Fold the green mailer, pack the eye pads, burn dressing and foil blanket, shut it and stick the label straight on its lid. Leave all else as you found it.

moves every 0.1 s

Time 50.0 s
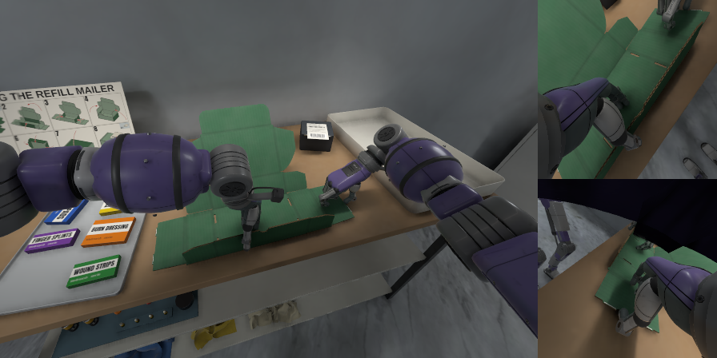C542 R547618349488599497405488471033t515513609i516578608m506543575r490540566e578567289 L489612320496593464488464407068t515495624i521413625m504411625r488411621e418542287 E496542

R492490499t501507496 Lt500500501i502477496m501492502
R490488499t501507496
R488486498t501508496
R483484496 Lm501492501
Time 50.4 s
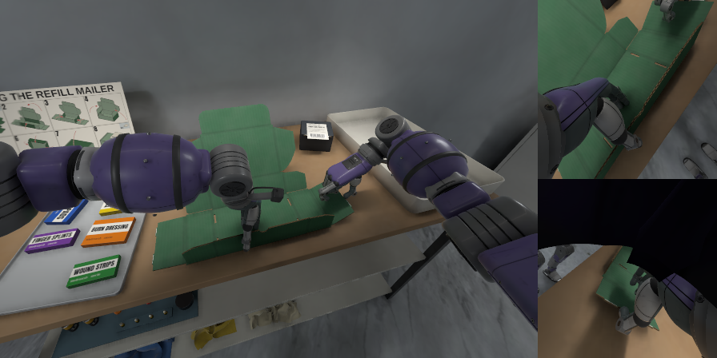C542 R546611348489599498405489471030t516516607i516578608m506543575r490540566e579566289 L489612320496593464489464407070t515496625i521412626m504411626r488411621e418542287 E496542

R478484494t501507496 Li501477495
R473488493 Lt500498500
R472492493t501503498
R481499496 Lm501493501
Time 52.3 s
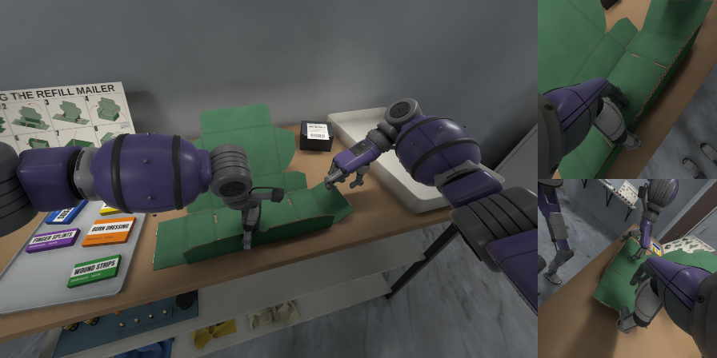C542 R548602349488599497405487471029t516516607i516578608m506543575r490540566e581563290 L489612320497593465488464407069t515495624i521411625m504411625r488411621e419542287 E496542

Li500483498
Li500483497
Rt500500501i499501502
Rt501496508i498506510 Lt499500501
Rt503487515i498517516
Rt498478515i500522513 Lm500496501
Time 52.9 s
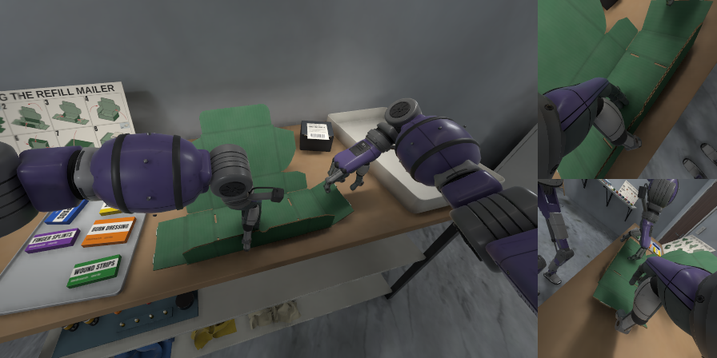C542 R548602349488599497405487471044t518508618i514591622m506543575r490540566e581563290 L489612320496593465488464407070t514496624i521411625m504411625r488411621e419542287 E496542

Rt498478509 Li500483498
Rt499484502
Rt500493499i501505499 Lt500498500
hold
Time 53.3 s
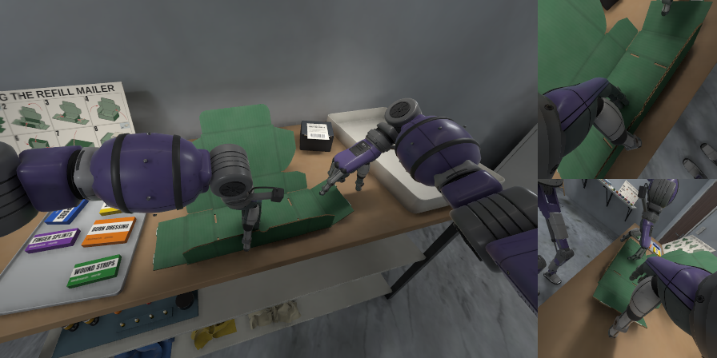C542 R548602349488599497405487471070t516488623i515604624m506543575r490540566e581563290 L489612320497593465488464407070t514496624i521411626m504411626r488411621e419542287 E496542

Rt499499500i500503500 Lt500498500m501497500
hold
R500501501498504500500t499509501i499487502
R500502500495511501500t500514501i500482502 Lt501498500
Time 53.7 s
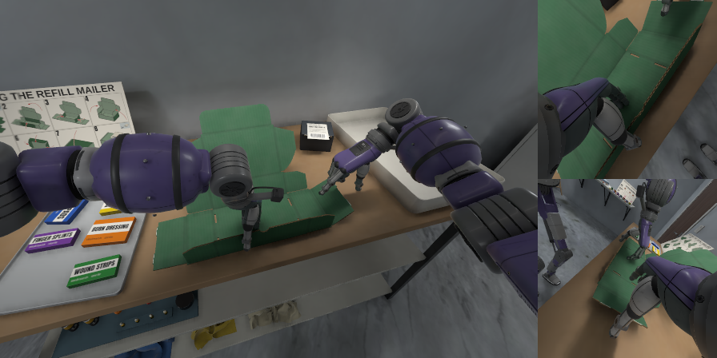C542 R548602349488599496405487473069t515489623i515603624m506543575r490540566e581563290 L489612320497593465488465407069t514495624i521411626m504411626r488411621e419542287 E496542

R500503500493517502500t500515501i500484501e512507490 Li501483497
R500503500492518503500i500488500 Lm500498500
R500502500492518503500i500488500
R499503499492519503500t500502498i500488500
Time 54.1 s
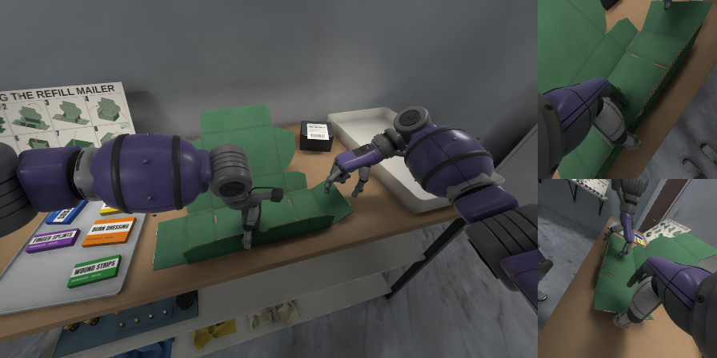C542 R548603348483598489402483498043t515505625i515583625m506543575r490540566e586566286 L489612320497593465488465407069t515495624i521411626m505411625r488411621e419542287 E496542

R500503499492519502500t500507499i500495500
R500503499492519503500t500512500i500496500 Lm499498500
R500502500492518503500t500512500
R500503499492518503500t500502500i500495499r500500499
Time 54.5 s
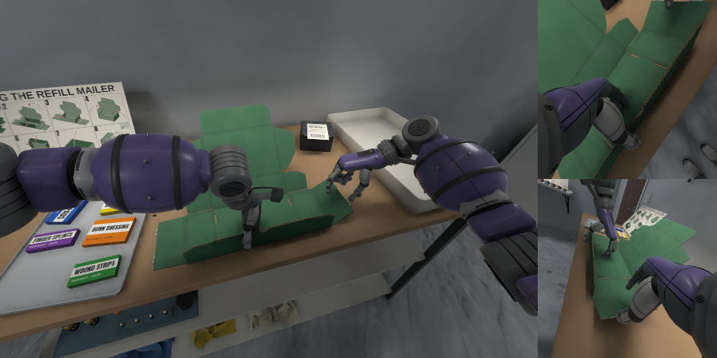C542 R548603347475595483406481530028t515516624i515575625m506543574r490540566e590571280 L489612320497593465488465407069t515495624i521411626m504410625r488411621e418542287 E496542

R499503499492518503500t500510499i501486498m500500497r500500498 Lt500499501i501483497
R500503499492519503500t500502500i500499500m500501500r500500499 Lm500499500
R500503499492518502500t500506500i500496500m500501500 Lt499499501i501483497
R500503499492518502500t500499500i499507501m500500502r500500501 Li501483496
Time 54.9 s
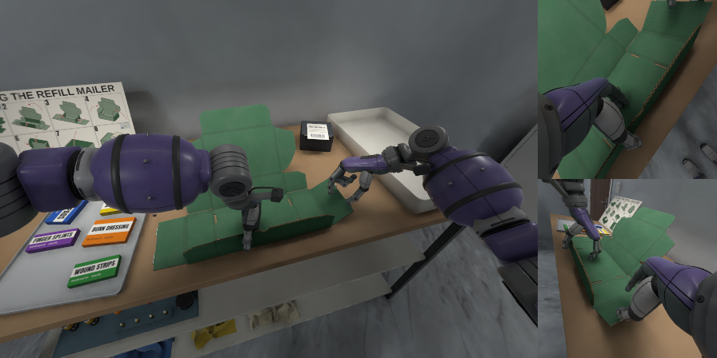C542 R547604345467592480418483555021t515520624i515570625m506544574r490540565e595574274 L489612320497593465488464407070t515496625i521411625m504410625r488411621e418542287 E496542

R499503499492518503500t500499500
R500503499492519503500 Lt500497500
R500503498492519503500i500502500e513502484 Lm500500501
R500503498492518502500 Lt500497499
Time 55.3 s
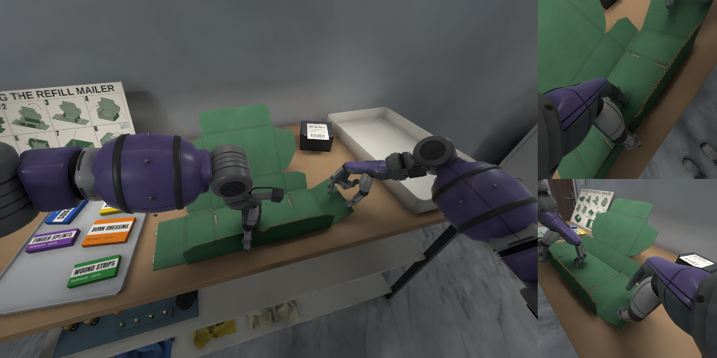C542 R547604344459589480437488577025t515519624i515574625m506543575r490540566e599576267 L489612320496593464488464407069t515495625i521411624m504411624r488411621e419542287 E496542

R500503497492518502500 Li501484498
R500503497492518503500
R500504496492518503500
R500505495492518502500 Lt500499500i501483499m499500502
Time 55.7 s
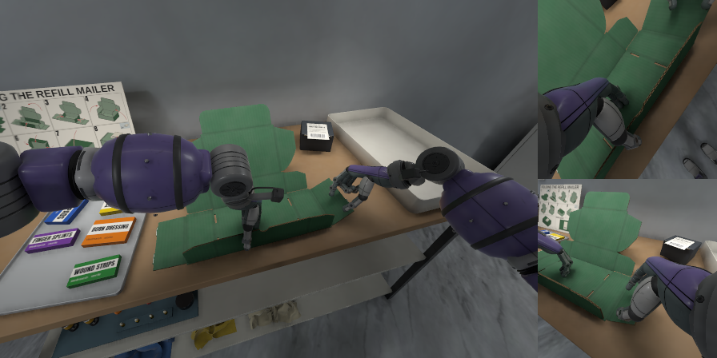C542 R546605342451585482459496591025t515519624i515575625m506543575r490540566e604576261 L489612320496593464488464407068t515494624i521411624m504411624r488411621e419542287 E496542

R500508488494515502500
R501513477496510501500
R499515476498505501500
R492513486
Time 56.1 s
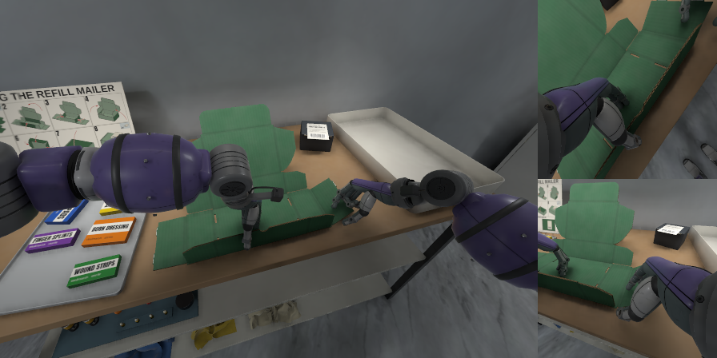C542 R546610334447584484471500596025t515519624i515575625m506543575r490540566e609576252 L489612320497594465488465407068t515494624i521412626m504411626r488411621e419542287 E496542

R486510496 Lt500500501
R484509499
R483509504
R481510513 Lt500499500i501482497
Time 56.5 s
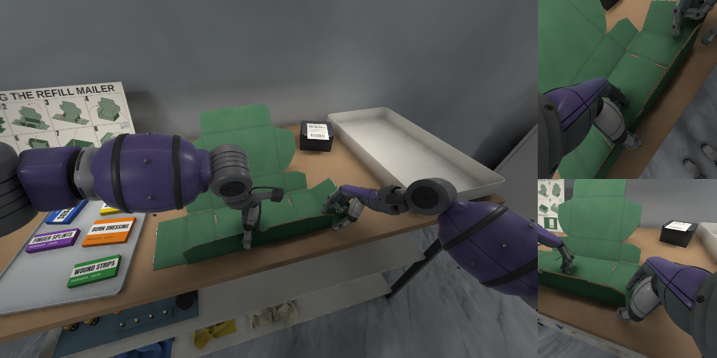C542 R539613334447583484471500596025t515519624i515575625m506543575r490540566e607579252 L489612320497594465488465407069t515495625i521412626m504411626r488411621e419542287 E496542

R479507523499500500500
R478503529
R475500528497500499500
R470499522495500498500 Li502482496m500500499
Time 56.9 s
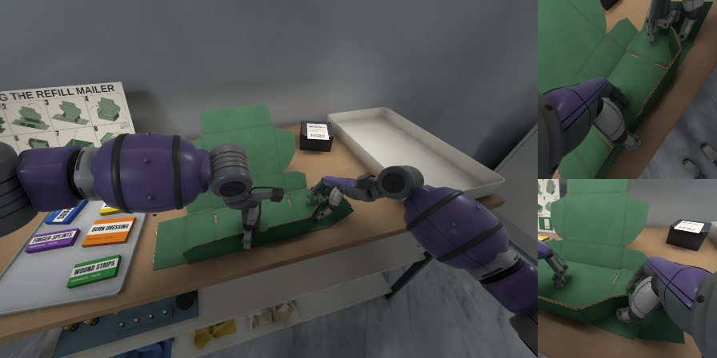C542 R529614344448583481471503596027t514517624i515575625m506543575r490540566e597583262 L489612320497594465488465407068t515495625i521412626m504411626r488411621e418542287 E496542

R465499514493500497500t501502500
R464499504491501497500t501503500
R465500494490501497500
R470501484491500497500
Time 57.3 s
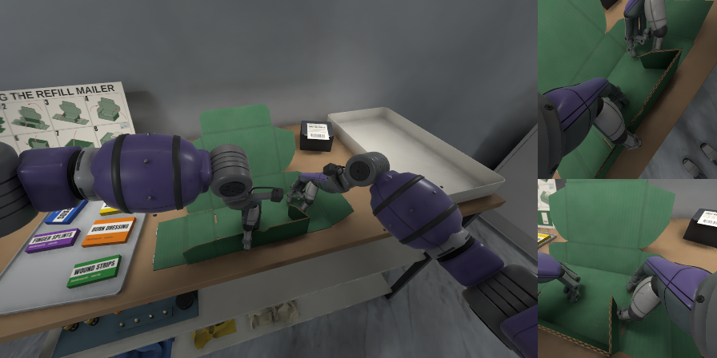C542 R517613344451582472471515595025t514519624i515575625m506543575r490540566e587583272 L489612320497593464488464407069t515495625i521411625m504412625r488411621e419542287 E496542

R476502478494500498500t502501500
R483502475497500499500 Lt499499500m500499501
R491503480 Li501482498
R497502491499500500500t501499501
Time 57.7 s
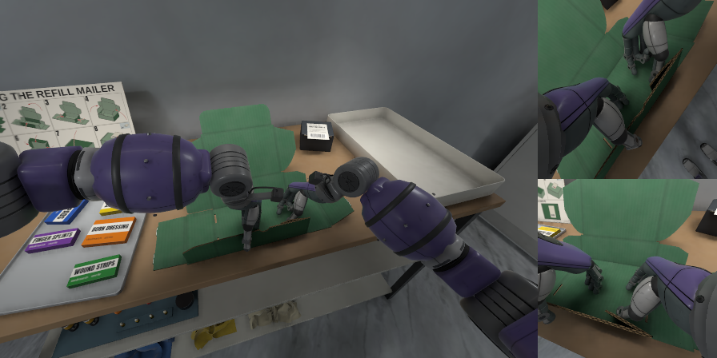C542 R509614334452582468472520594023t515521624i515575625m506543575r490540566e586585270 L489612320497593464488464407069t515495624i521411625m504411625r488411621e419542287 E496542

hold
Rt501498501
Rt500498500
Li500482497
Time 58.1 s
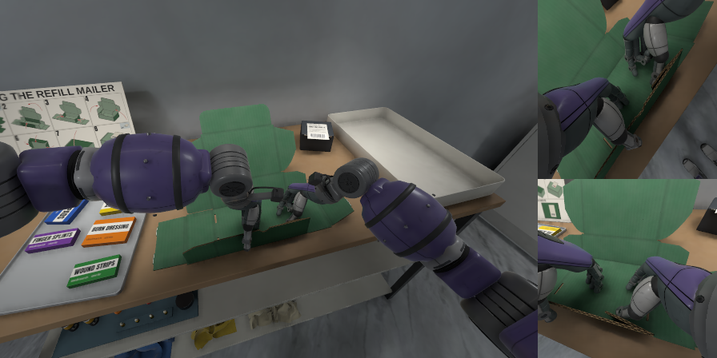C542 R509614334452582467472521594024t516520625i515575625m506543575r490540566e586585270 L489612320497593465488464407069t515495624i521411625m504412625r488411621e419542287 E496542

Lm501499500
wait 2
Lt499498499
R500498503t499498499
R503485510 Lm500499500
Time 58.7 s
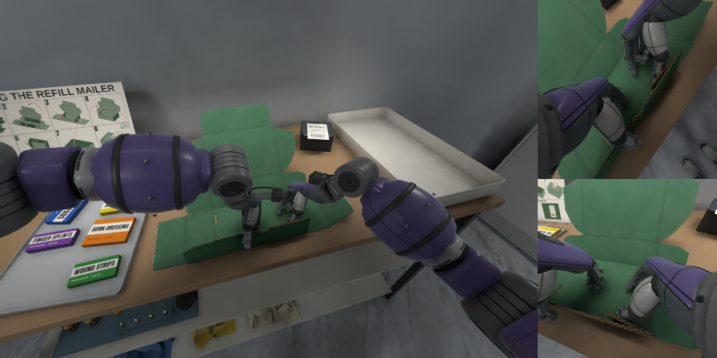C542 R509614334452582467472521594025t516519625i515575625m506543575r490540566e586585270 L489612320497593465488464407068t515494624i521411625m504411625r488411621e419542287 E496542

R507470519 Lt499499500
R517463526502499501500
R527467528504499502500 Lt499500501i501483498
R536477532507500502500t500501500
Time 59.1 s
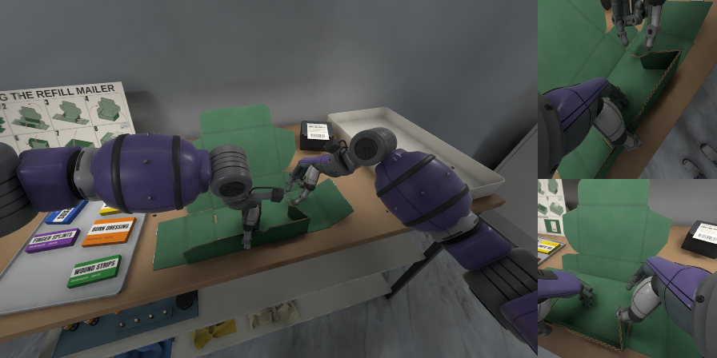C542 R517599344451582470471516594026t515518624i515575625m506543575r490540566e587579276 L489612320497593465488465407069t515495624i521411625m504411625r488411621e419542287 E496542

R540490535508500502500t500501501
R539507537508500502500
R538518538508501502500
R532525536507501502500 Lm500501500
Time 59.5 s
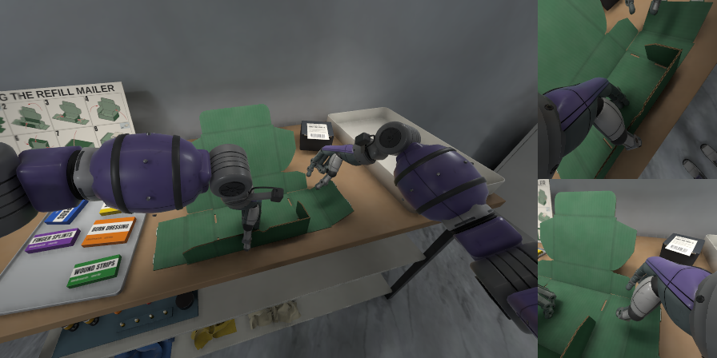C542 R533602360448583480471505595025t515519625i515575625m506543575r490540566e589576277 L489612320497594465488465407069t515495624i521412626m504411625r488411621e418542287 E496542

R525529535506500502500
R508531530 Li502482497
R494531524 Lt500498500
R480521509
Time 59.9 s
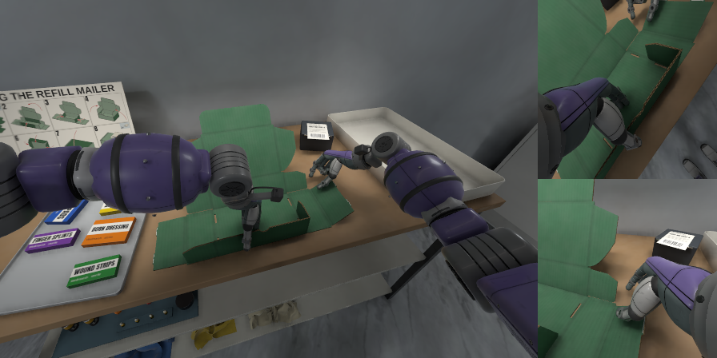C542 R536612370447583483470500595025t515519625i515575625m506543575r490540566e581576283 L489612320497594465488465407069t515495624i521412626m504411625r488411621e418542287 E496542

R475508496 Li501482496
R480497484
R488491476e520509481
R493489469501500500500e526508476
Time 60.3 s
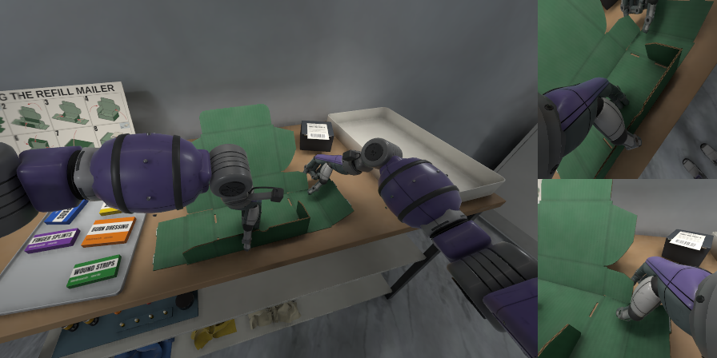C542 R529612364447583484471500596025t515519625i515575625m506543575r490540566e583579279 L489612320497593464488464407068t515495624i521411625m504412625r488411621e419542287 E496542

R494490467501500501500
R489491468502500502500 Lm499499500
R482493472504500502500 Li501482498
R473497477507499502500i500498500 Lt500499500
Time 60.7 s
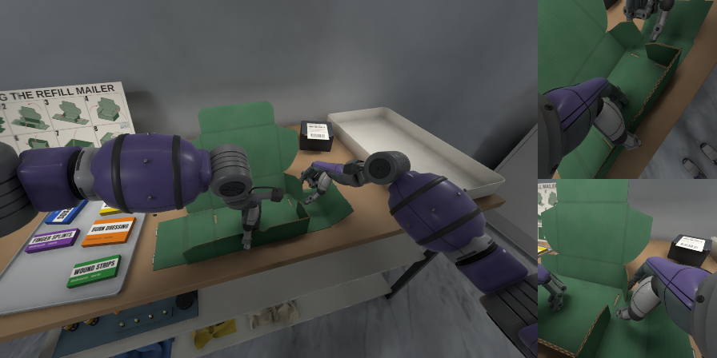C542 R524607351446583488471495596026t515519625i515576625m506543575r490540566e591583269 L489612320497593464488464407068t515495624i521411625m504412625r488411621e419542287 E496542

R468501485508499503500i500497500
R465506493507499503500
R465511501506500502500
R469514509504500501500 Lm501500500
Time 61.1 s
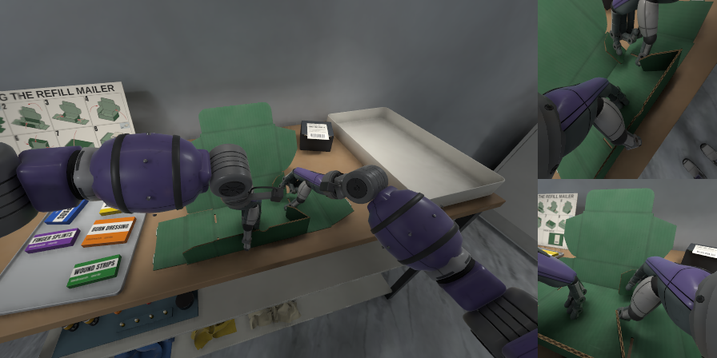C542 R509610347443582497471484594025t515519625i515574625m506543575r490540566e586589266 L489612320497593465488464407068t515495624i521411625m503411625r488411621e418542287 E496542

R477514512
R487509509
hold
R500502502i501500500 Lt500500501
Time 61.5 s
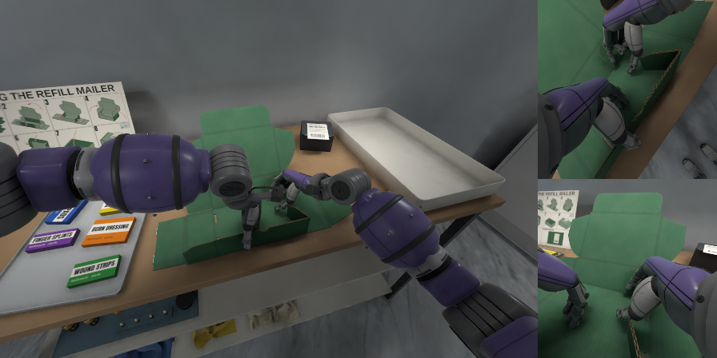C542 R504612350443582497471483594024t515519625i515573625m506543575r490540566e581590268 L489612320497593465488464407069t515495624i521411625m504411625r488411621e419542287 E496542

R501499502
R505485501i500501500
R510470501
R517463501499500500500
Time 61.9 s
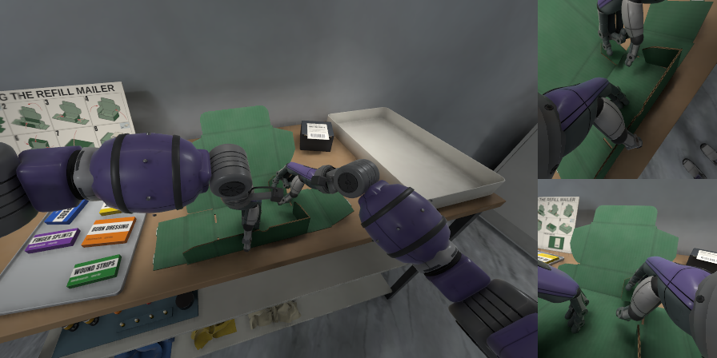C542 R507604349443582498471483594025t515519625i515574625m506543575r490540566e583589269 L489612320497593465488464407070t515496625i521411625m504411625r488411621e419542287 E496542

R522463501498500500500i500501500 Lt500498499
R530467502496500499500 Lt500497499
R537472503495500499500
R543487507494500499500 Li501483497
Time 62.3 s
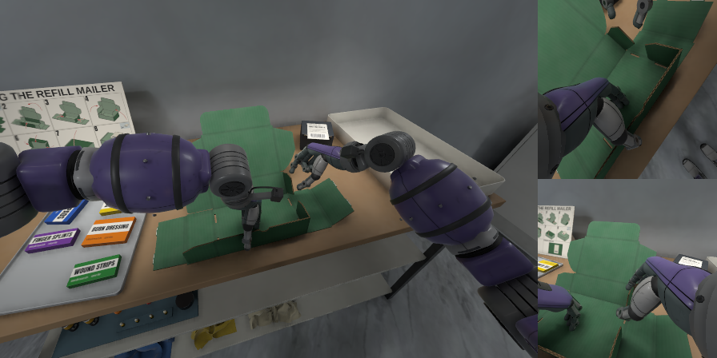C542 R520591350444583494471488595025t515519625i515574625m506543575r490540566e591581271 L489612320497593465488464407068t516494624i521411625m504411625r488411621e419542287 E496542

R547502510494499498500 Lt499499500
R547514512494499498500
R547518513495500498500
R545520513495500499500 Lt499500500
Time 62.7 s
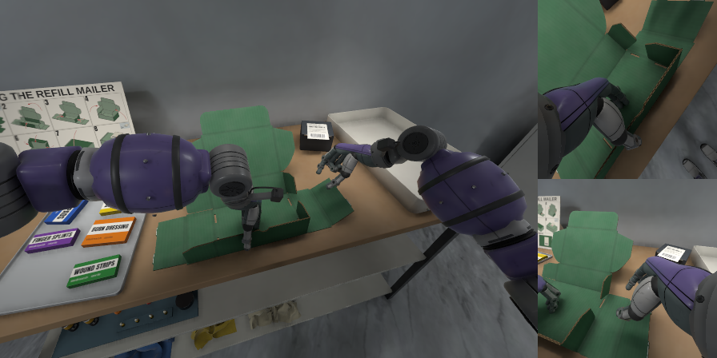C542 R537595353446583488470495595025t515519625i515574625m506543575r490540566e596577270 L489612320497593465488464407068t515494624i521411625m504411625r488411621e418542287 E496542

R543519512495500499500
R528513508 Li501483498
Lm499500501
R501502502499500499500
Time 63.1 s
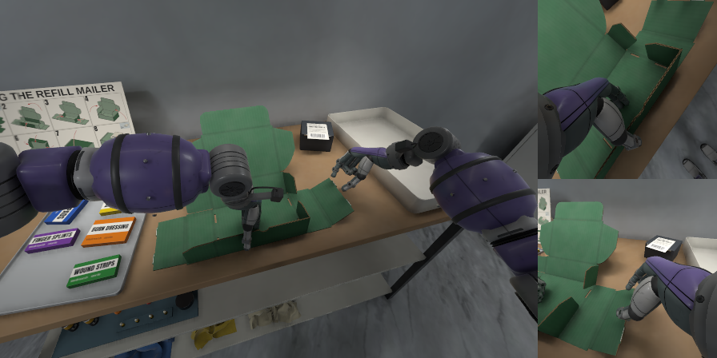C542 R549600356447583484470499595025t515519625i515574625m506543575r490540566e597575270 L489612320497593465488464407068t515495624i521411625m504411625r488411621e418542287 E496542

Lt499500501
hold
R500503504t500498500i499503500
R503511515t500492500i499508500
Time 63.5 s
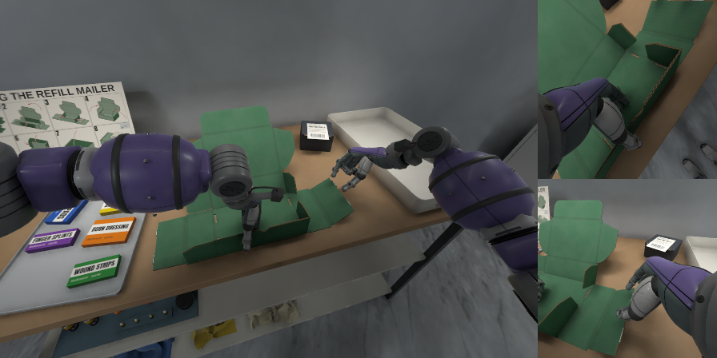C542 R549600356447583483470500595025t515519625i515575625m506543575r490540566e597575271 L489612320497593465488464407070t515496625i521411625m504412626r488411621e419542287 E496542

R508520527500501500500t500487500i500513500 Lt500498500
R510525533t500483500i500516500
R510525532t500482500i500518500 Lt500498500m500499500
R506527524t500482498i500514499 Lt500498500
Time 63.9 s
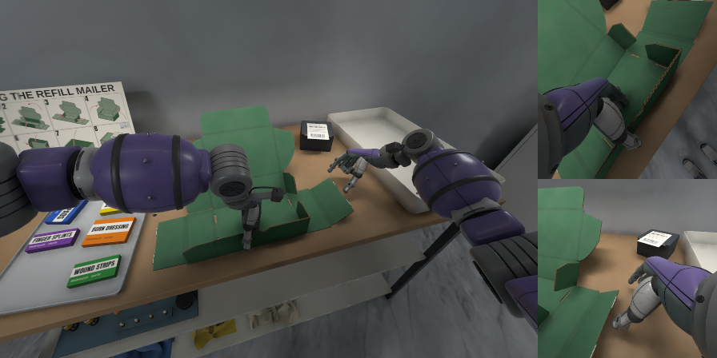C542 R553610369446583483471500596057t515498625i515597626m506543575r490540566e588573280 L489612320497593465488464407069t515496625i521411625m504412626r488411621e419542287 E496542

R501527514t500487498i500512498
R491520504499501503500
R482510498498501508500 Lm501499499
R477504495497500511500 Lt500498499
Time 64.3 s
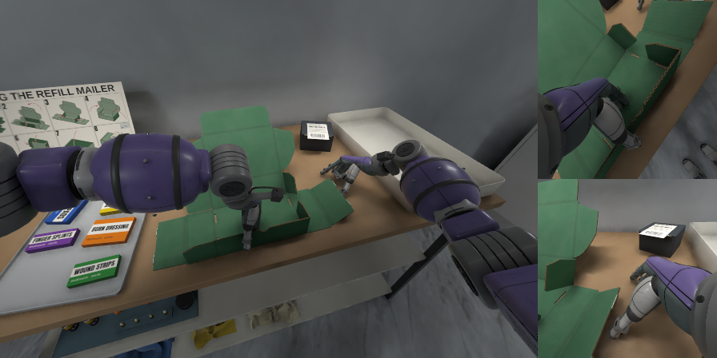C542 R548616370441578482471500596071t515488623i515606624m506543575r490540566e582574283 L489612320497593465488465407069t515495625i521411625m504411625r488411621e419542287 E496542

R476503494497500512500
R475504494497500511500
R476503494497500508500t501500500
R474499494498500506500
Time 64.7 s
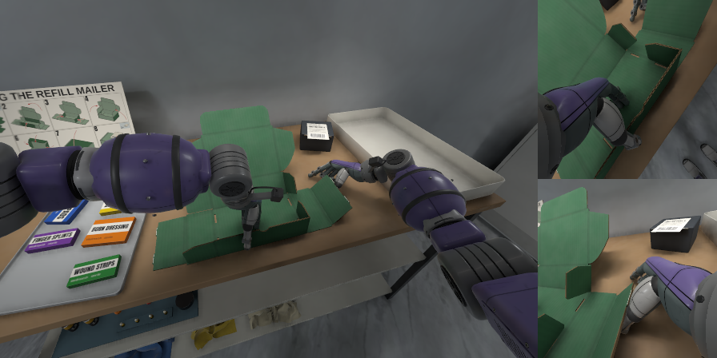C542 R537616366430569479471500596071t515488623i515606624m506543575r490540566e579579281 L489612320497593465488465407068t515494624i521412626m505411625r488411621e418542287 E496542

R475495495498500503500 Lt500500501m499501501
R478490496495499500500
R478486497491498500500t505501501e499492507 Lt500500501i501482497
R477488498488496502500t506501501
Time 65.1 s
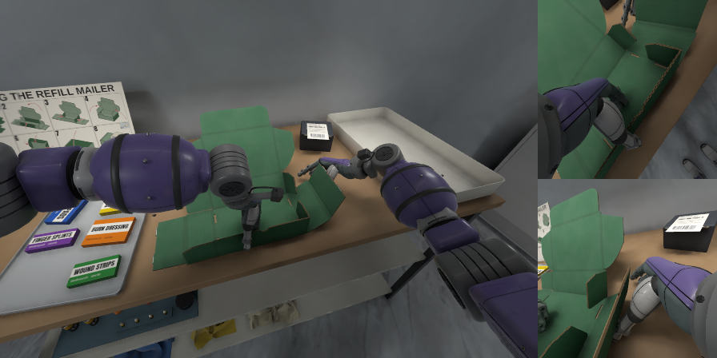C542 R528611364430566472469508595073t512486622i515606624m506543575r490540566e578579281 L489612320497593465488465407069t515495625i521412625m504412625r488411621e418542287 E496542

R477493499487495504500t507502501
R476496498489494504500 Lt500499500
R477498498493492502500t505503501 Lm500499500
R477501498497489501500
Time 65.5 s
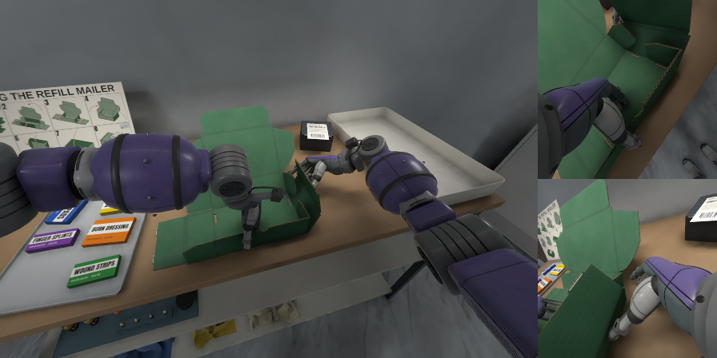C542 R519609361431558456458518589074t516486622i515606624m506543575r490540566e571574288 L489612320497593465488464407069t515495625i521411625m504412625r488411621e418542287 E496542

R480502498500488501500t504504501
R488502494502491501500
R498502490
R504501485502500500500t502504501i501500500
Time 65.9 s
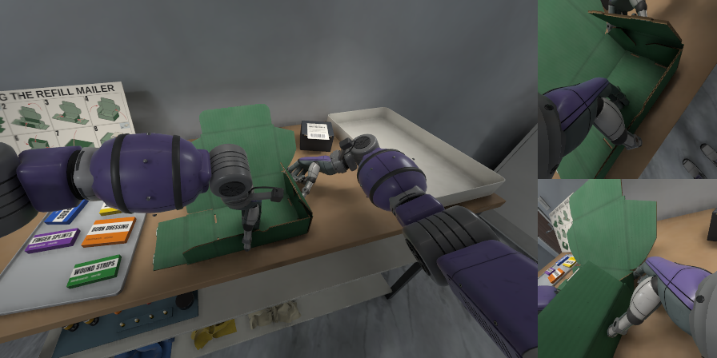C542 R516609358435558450449516584071t518489623i514606623m506543575r490540566e567573290 L489612320497593465488464407069t515495625i521412625m504412625r488411621e419542287 E496542

R506500482503501500500t501502501 Lt499499500m501499500
R506500480504502501500
R505500481503503501500t500499499 Li501482497
R501501485501509501500t500499499i501497501
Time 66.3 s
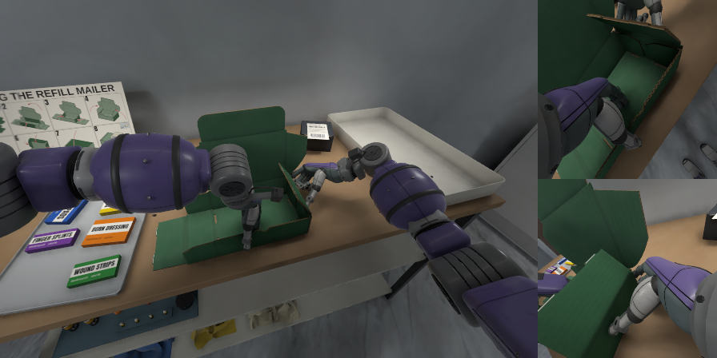C542 R518608350433560456452511587069t516491624i515608623m506543575r490540566e577581280 L489612320497593465488464407069t515495624i521412625m505411625r488411621e418542287 E496542

R497501490499514501500
R496502494499511501500t502500500i500496502
Rt504503501 Li501481497m500499500
Rt506503501i499495502 Lm499498500
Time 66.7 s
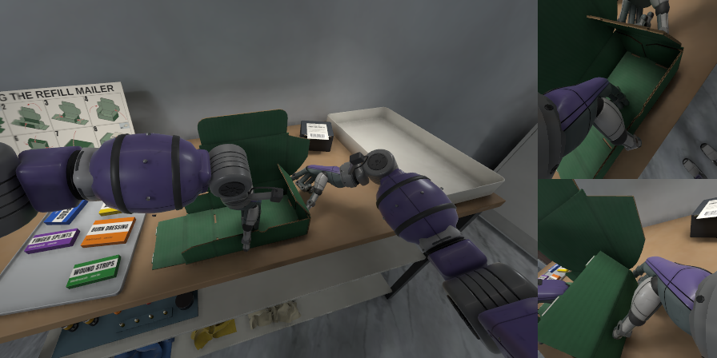C542 R518608349429559463462512592072t510489622i516609623m506543575r490540566e581585274 L489612320497593464488464407069t514496624i521412625m505412625r488411621e418542287 E496542

Rt510503501
R495504498t511503501i500493502 Lt501498500i501480497
Rt512502501i500492503 Li502480497
Rt512502501i500491503
Lt501498500
Rt512502501i500491503 Li502479497
hold
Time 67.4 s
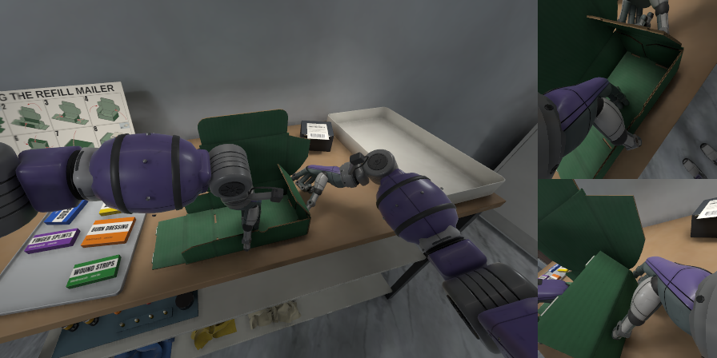C542 R518608349429559463462511592071t510489622i515607623m506543575r490540566e581585274 L489612320497593464488464407068t515495624i521413626m504411625r488411621e418542286 E496542

R497503499500507499500i500491502
R500502500501513499500
R503502500502517500500i500492502 Li502478496
R503501499502518500500i500492502
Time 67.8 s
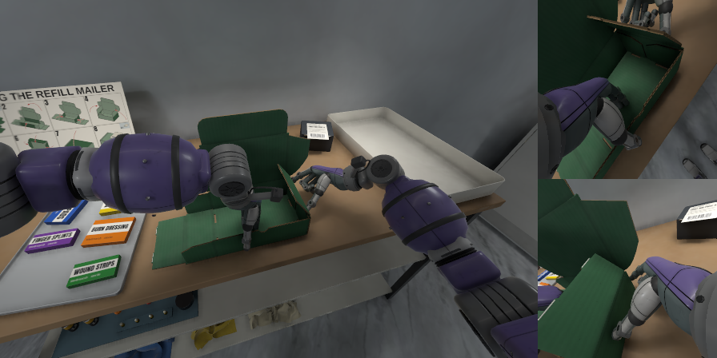C542 R520608350424560475476510596069t510488622i515601625m506543575r490540566e584587270 L489612320497593465488464407068t515495624i521413626m504411625r488411621e418542287 E496542

R503500498503519500500i500492502e516508475 Li503478496
R502499497505517500500i500502500
R500496492510512499500i500508499 Li503477495
R499493486515507498500i500509498 Lm501500500
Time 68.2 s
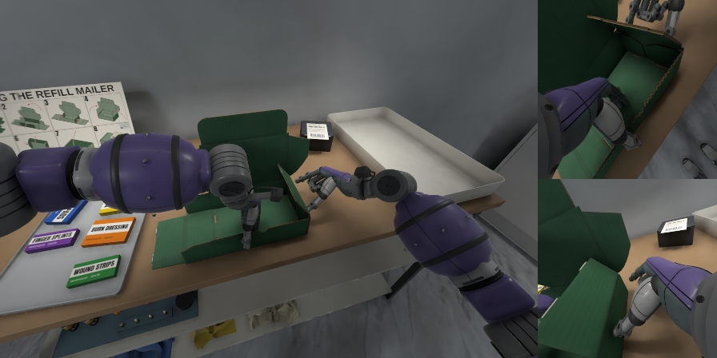C542 R523605348423563495492499600065t509493623i515603625m506543575r490540566e590589260 L489612320497593464488464407068t515495624i521413625m504411625r488411621e418542286 E496542

R496491484518502498500
R494492485518499499500
R493493489517497500500t512493499 Li502476496m500500501
R492493493516494501500t512491499 Lt499499501
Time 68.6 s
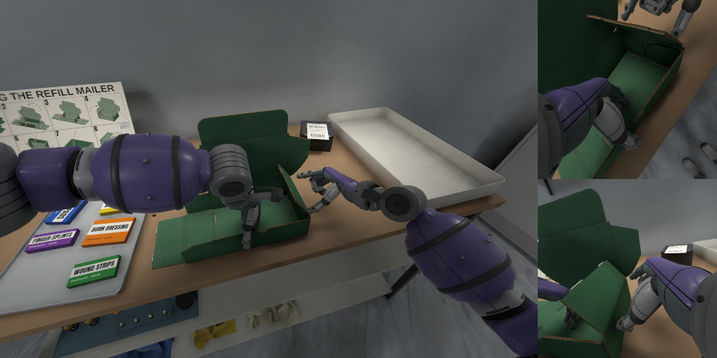C542 R523601344424565508488474596059t507500624i515606624m506543575r490540566e595590252 L489612320496593464488464407068t515495624i521413625m504411625r488411621e418542287 E496542

R489494496514490500500t512491499
R488496497511488498500t512492499
R487498498507486496500 Lm500500501
R486499498504486494500t512494500 Lt500498500i502475495
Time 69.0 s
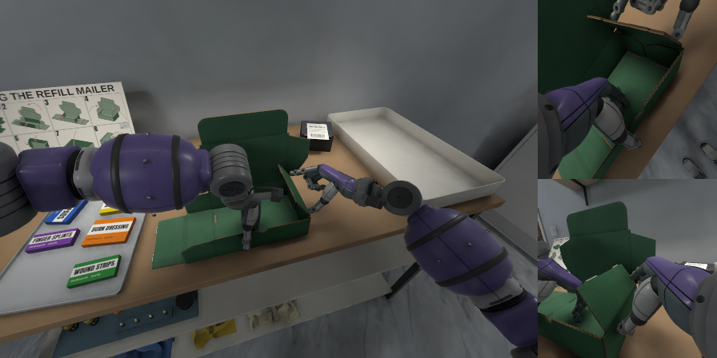C542 R520599343426567505471461588063t506497623i515606624m506543575r490540566e595589254 L489612320496593464488464407069t515496625i521412626m504411625r488411621e418542287 E496542

R486502499499487491500t516495500
R487505499496490487500t513496501
R489508499494494485500t514497501
R490510498493497484500t514498501
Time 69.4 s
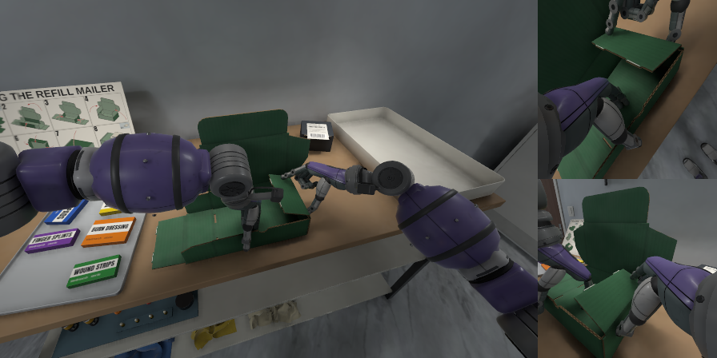C542 R517600342440580492451471582066t506494622i515606623m506543575r490540566e594585263 L489612320496593464488464407069t515495625i521412626m504411625r488411621e418542287 E496542

R491511498493499482500t515498500 Lt500498499
R492512498494500482500t515497500 Li503474494
R493513498495501482500i501498501 Lm500501500
R493512498495502482500 Lm500501501
